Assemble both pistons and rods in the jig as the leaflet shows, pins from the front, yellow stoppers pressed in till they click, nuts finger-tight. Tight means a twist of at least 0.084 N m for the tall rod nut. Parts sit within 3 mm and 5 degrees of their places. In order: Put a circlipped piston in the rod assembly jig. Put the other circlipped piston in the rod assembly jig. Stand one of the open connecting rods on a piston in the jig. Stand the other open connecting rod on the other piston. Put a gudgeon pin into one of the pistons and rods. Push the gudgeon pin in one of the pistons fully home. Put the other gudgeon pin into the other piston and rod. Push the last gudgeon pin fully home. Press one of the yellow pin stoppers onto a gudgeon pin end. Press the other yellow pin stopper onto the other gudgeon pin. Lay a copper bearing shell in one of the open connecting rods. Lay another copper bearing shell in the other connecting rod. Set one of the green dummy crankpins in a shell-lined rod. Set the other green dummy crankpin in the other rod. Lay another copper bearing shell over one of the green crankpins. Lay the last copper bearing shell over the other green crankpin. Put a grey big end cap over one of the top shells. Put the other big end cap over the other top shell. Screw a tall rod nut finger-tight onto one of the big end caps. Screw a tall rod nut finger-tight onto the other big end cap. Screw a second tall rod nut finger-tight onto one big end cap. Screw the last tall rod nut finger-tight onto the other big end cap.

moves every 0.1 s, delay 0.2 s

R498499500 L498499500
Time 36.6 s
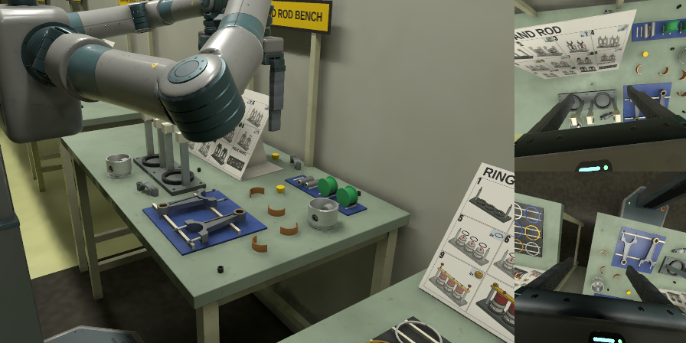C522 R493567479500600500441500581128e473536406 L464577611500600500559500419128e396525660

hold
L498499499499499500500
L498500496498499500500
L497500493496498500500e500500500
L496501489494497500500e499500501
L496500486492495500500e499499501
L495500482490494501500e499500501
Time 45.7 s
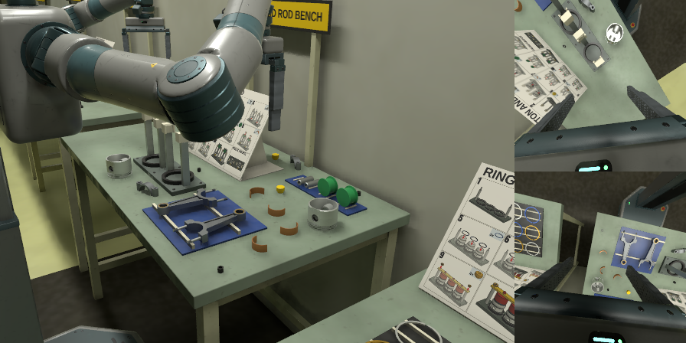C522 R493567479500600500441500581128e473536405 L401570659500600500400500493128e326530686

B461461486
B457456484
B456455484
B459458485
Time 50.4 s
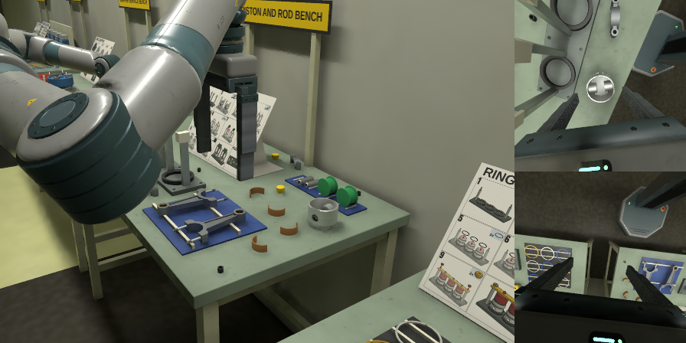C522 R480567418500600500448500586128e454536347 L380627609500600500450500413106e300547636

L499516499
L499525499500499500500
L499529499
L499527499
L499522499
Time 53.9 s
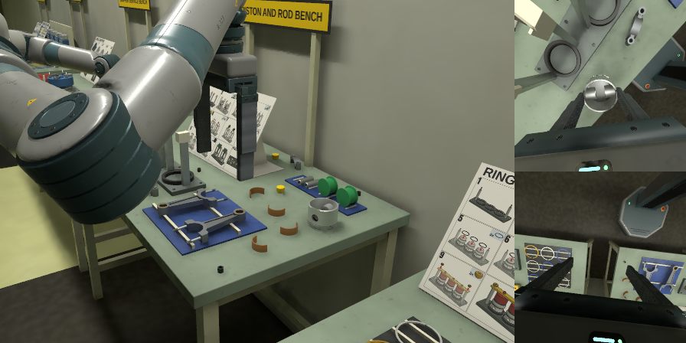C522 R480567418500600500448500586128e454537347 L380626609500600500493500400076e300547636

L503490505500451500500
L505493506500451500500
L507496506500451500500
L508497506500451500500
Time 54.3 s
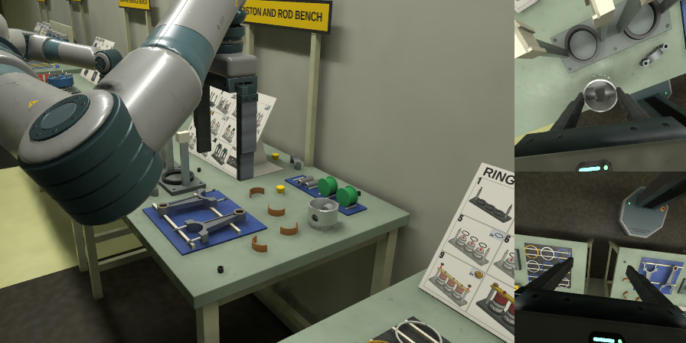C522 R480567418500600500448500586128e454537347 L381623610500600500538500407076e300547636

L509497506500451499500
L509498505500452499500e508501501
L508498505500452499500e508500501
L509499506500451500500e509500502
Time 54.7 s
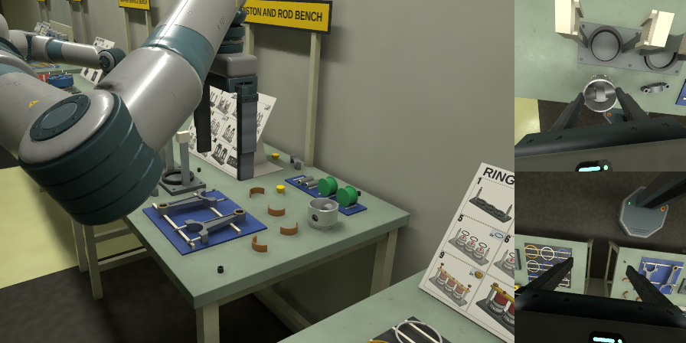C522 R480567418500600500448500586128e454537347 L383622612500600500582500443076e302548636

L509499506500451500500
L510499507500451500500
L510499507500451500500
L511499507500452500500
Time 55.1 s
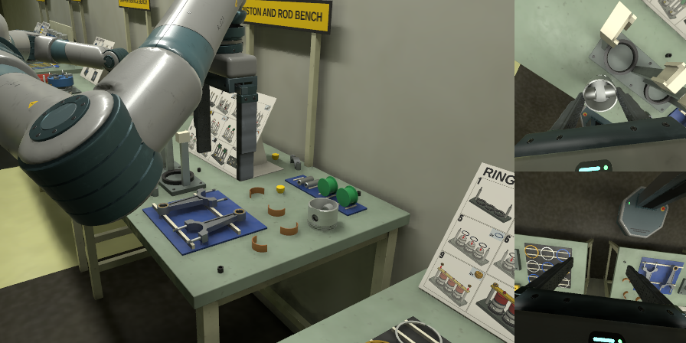C522 R480567418500600500448500586128e454537347 L386623614500600500599500485076e304548637

L514500508500454500500
L519501511500458499500
L529503518500470499500
L537506523
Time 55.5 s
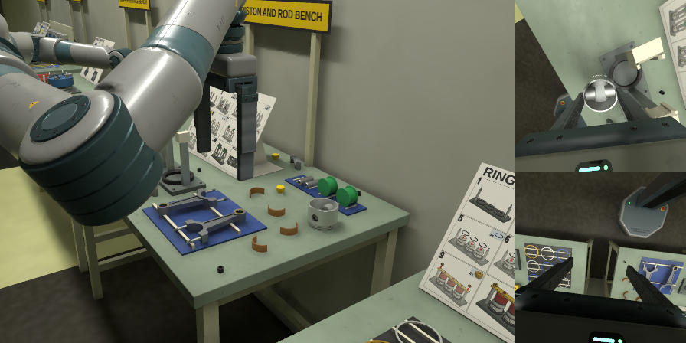C522 R480567418500600500448500586128e454537347 L391623617500600500592500540076e308550637

L540509525
L538510523501497500500e536508500
L530510519e529505500
L522509514
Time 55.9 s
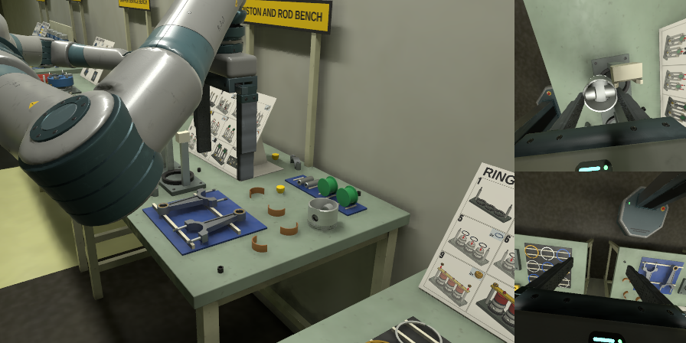C522 R480567418500600500448500586128e454537347 L402626624500600499585500553076e318553638

L513506508
hold
hold
hold
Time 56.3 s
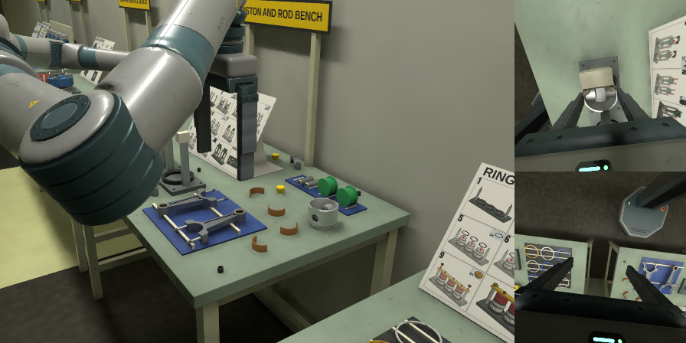C522 R480567418500600500448500586128e454537347 L408629628500600500584500554076e323554638

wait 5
L499499500
L499500500
L500502500
L500503500
L500504500
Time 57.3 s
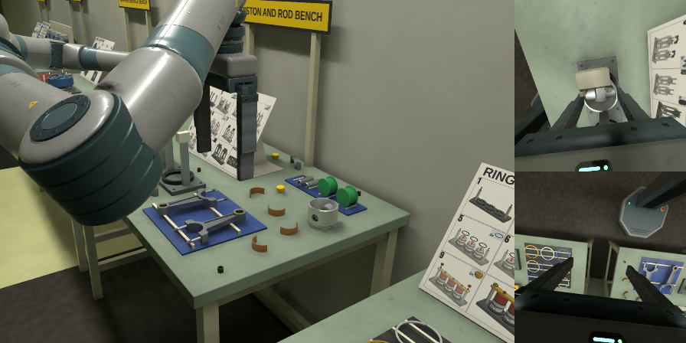C522 R480567418500600500448500586128e454537347 L408629628500600500584500554076e324554638

L500505500501499500500
L499505500
L499505500
L499505500500500500500
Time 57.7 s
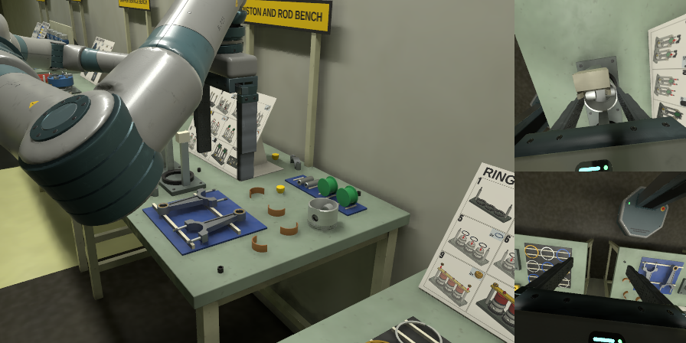C522 R480567418500600500448500586128e454537347 L408631628500600500584500554076e324555638

L499505499
L499506500
L499507500
L499505500
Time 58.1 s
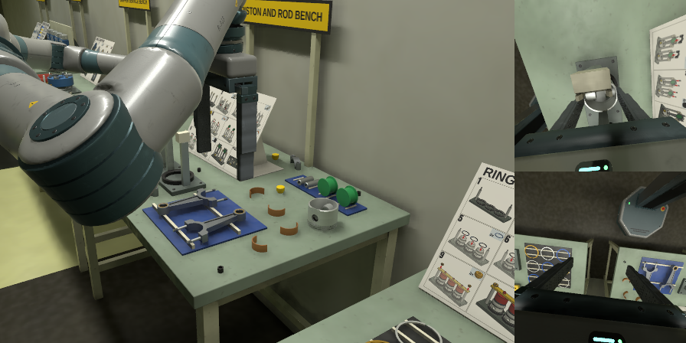C522 R480567418500600500448500586128e454537347 L408633628500600501584499554076e324556637

hold
hold
hold
hold
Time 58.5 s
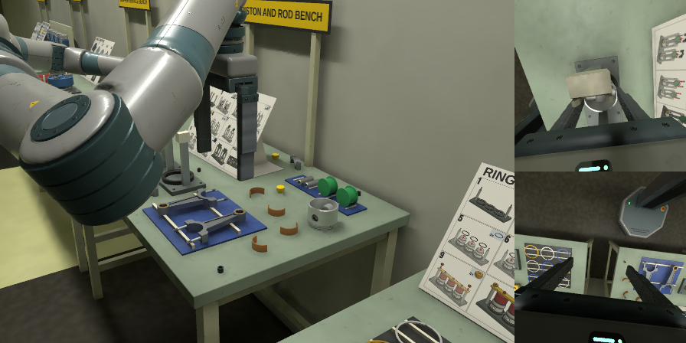C522 R480567418500600500448500586128e454537347 L408635628500600500584500554076e324557637

L499498500500500500500
hold
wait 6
R499499499500500500478 L499498499500500500524
L499499499
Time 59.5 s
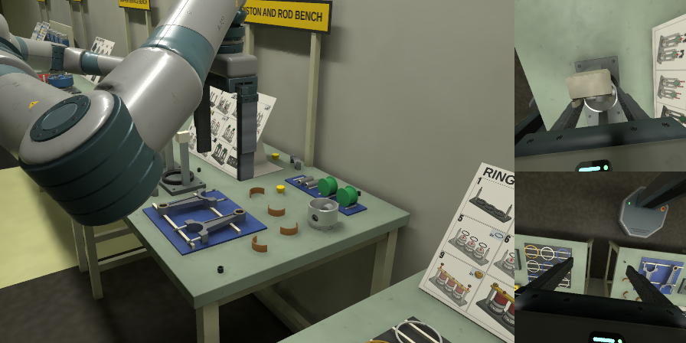C522 R480567418500600500448500586128e454537347 L408635628500600500584500554076e324557637

hold
hold
L499500500
R501501505500501500500e506499505 L498495500e502500500
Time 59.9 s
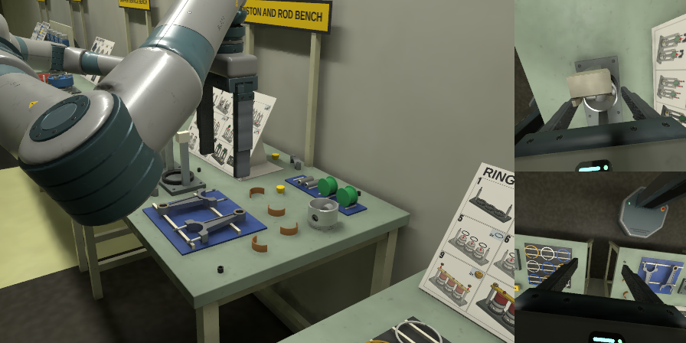C522 R480567418499600500448500586106e454537347 L408635628500600500584500554100e324557637

R506502513500502500500e514501511 L497486499501500500500e500495501
R513504524500505500500e525504521 L490477494
R521506535500507500500e535506531 L479471488
R528509547500511500500e544509543 L463472478
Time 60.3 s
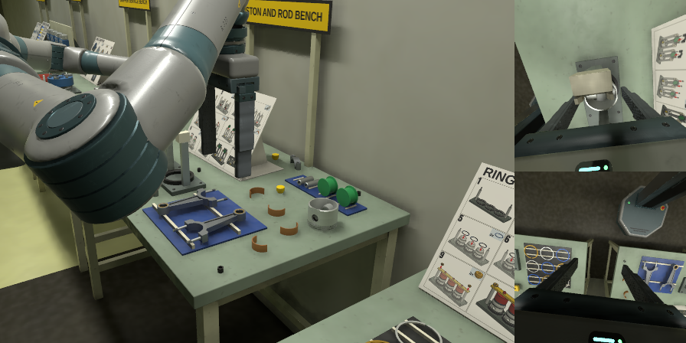C522 R482567421499600500450500587106e457537349 L408632628500600501584500554100e324555638

R534511558500515499500e548507551 L447476469
R538513566500519499500e549498557 L441472463
R541514571500522499500 L442462463
R543517573500525499500e541480559 L459446472e470486498
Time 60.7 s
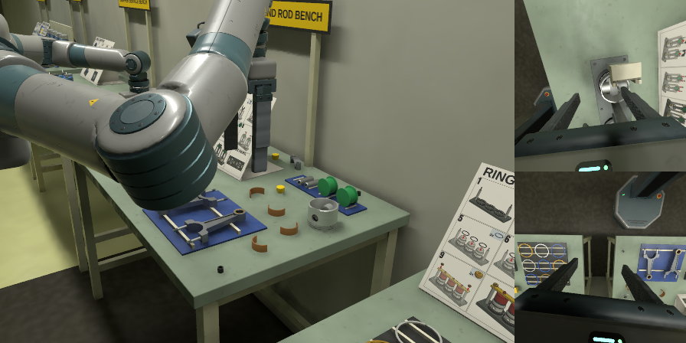C522 R491571437499600500462500593106e470539363 L395624620500600501584499554100e312551638

R544520573500527499500e536476559 L481432485e490475501
R545524572500529499500e532478560 L502424497
R545528571501530498500 L516421505498500501500
R544533570501530498500 L521425507
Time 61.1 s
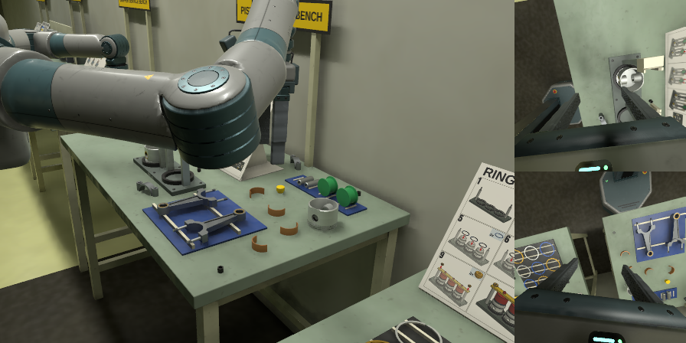C522 R502576456498600499485501599106e479535377 L386609613501600501584498554100e304547637

R543536569501530498500 L522430508
R541540567501530498500 L518439506
R540543566501530499500 L516448506e527479501
R539546565501529499500 L512458504e520478501
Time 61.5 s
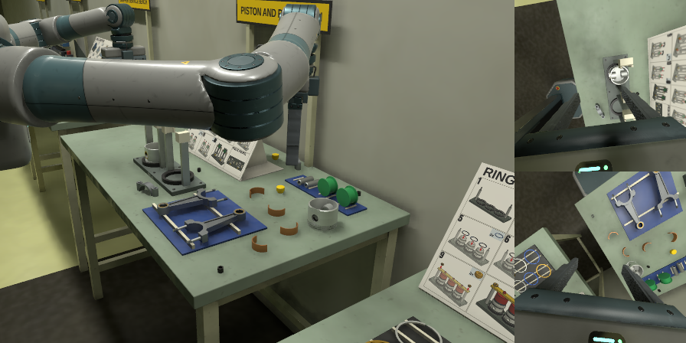C522 R518587481499600499520501598106e489535403 L393585616500600500584500554100e313538639

R539548564501527499500 L510467504e516478500
R537550562501525498500 L507478502
R536549559501523498500 L503487501
R532547553501519498500
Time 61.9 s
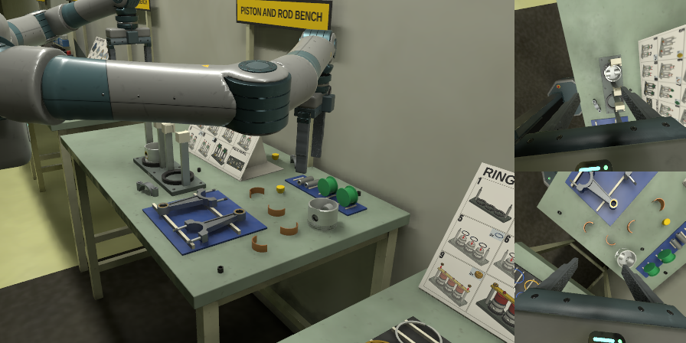C522 R528599498498600499545501589106e492539419 L396574618500600500584500554100e317533639

R527545545501516499500
R521544535500512499500
R515542525500508499500
R510537515
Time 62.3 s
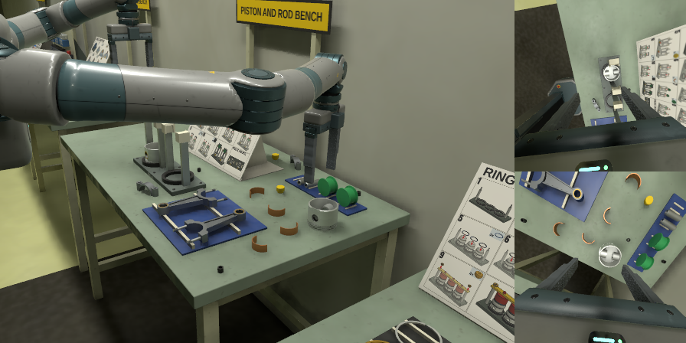C522 R538615516499600499563501577106e491547445 L397572618500600500584500554100e319531639

R505531507501502499500
R502522502
hold
hold
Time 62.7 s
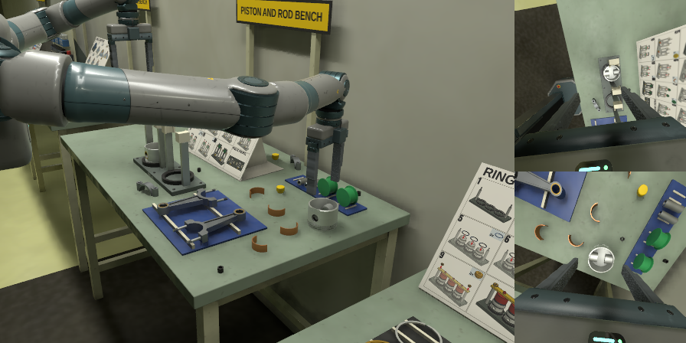C522 R541624521499600499566501575106e489551453 L397572618500600500584500554100e319531639

hold
hold
R499500498
hold
hold
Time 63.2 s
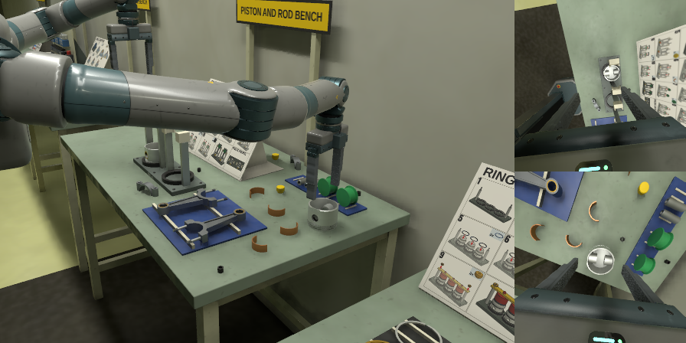C522 R541627521500600500566500575106e489553453 L397572618500600500584500554100e319531639

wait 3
R498498498 L500499498
R498498497 L501498497
hold
L500498497
hold
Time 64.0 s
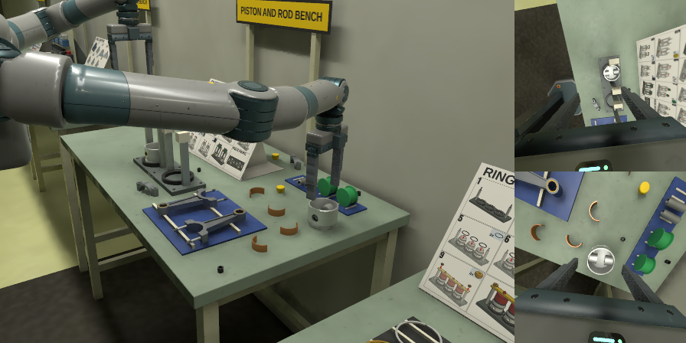C522 R541627520500600500566500575106e489553452 L397572618500600500584500554100e319531639

hold
hold
R499507499500501500500
R500516499
R500525499
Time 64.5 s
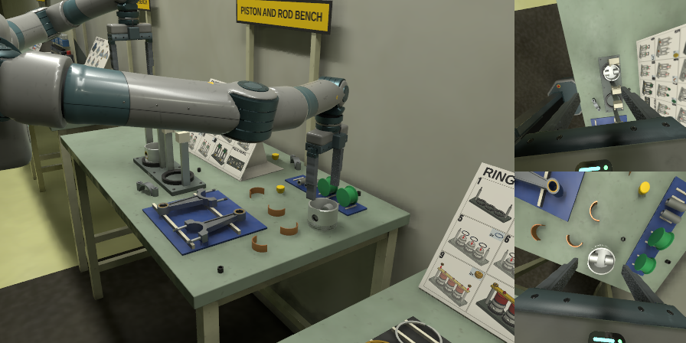C522 R541627520500600500566500575106e489553452 L397572618500600500584500554100e319531639

R501529499
R501527499500501499500
R500522499
R499514499
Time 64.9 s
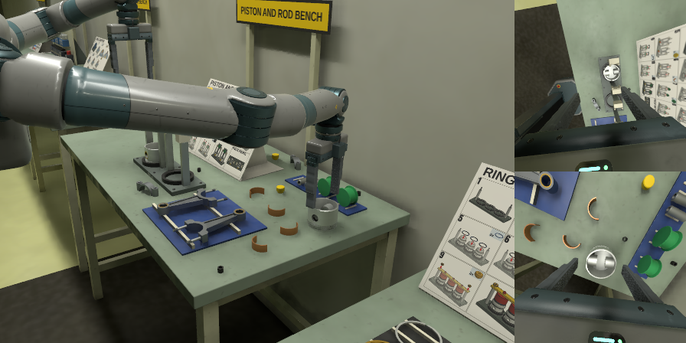C522 R541635520499600500567501574106e488558454 L397572618500600500584500554100e319531639

hold
hold
hold
hold
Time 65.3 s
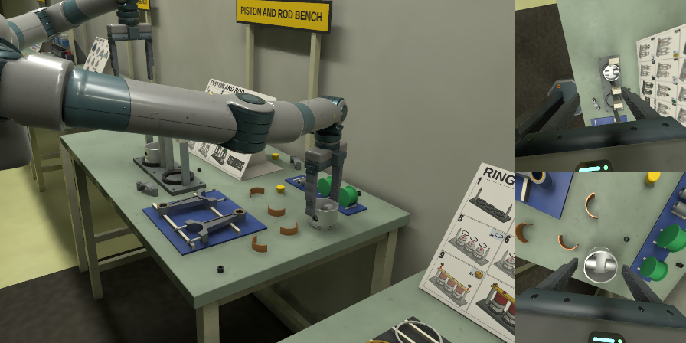C522 R541639521500600500568500574106e487560455 L397572618500600500584500554100e319531639

R499499499500500500460
R499499498500500500460
R499499498500500500460
R499499498501500500460
R499499498501500500490
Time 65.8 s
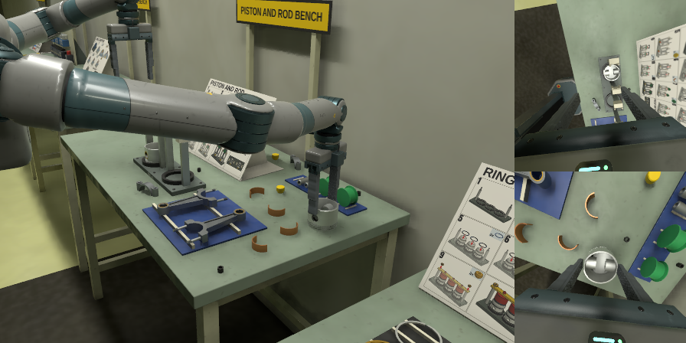C522 R541639521500600500568500574075e487560455 L397572618500600500584500554100e319531639

R499499498501500500490
R499499499500500500490
hold
hold
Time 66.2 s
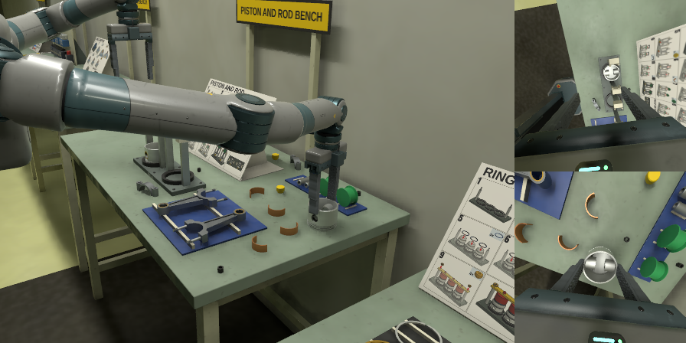C522 R541639521500600500568500574076e487560455 L397572618500600500584500554100e319531639

hold
R499499498
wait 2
R499490498
R497480499
R490467502501497500500e505483495
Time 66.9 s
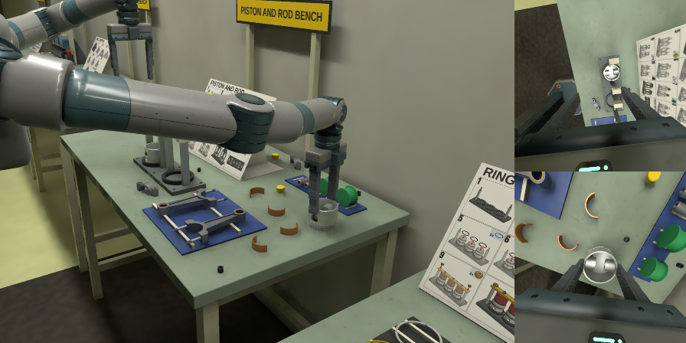C522 R541639521500600500568500574076e487560455 L397572618500600500584500554100e319531639

R480459506501493500500
R463458512500486500500
R446465517500478500500
R432473524500470500500
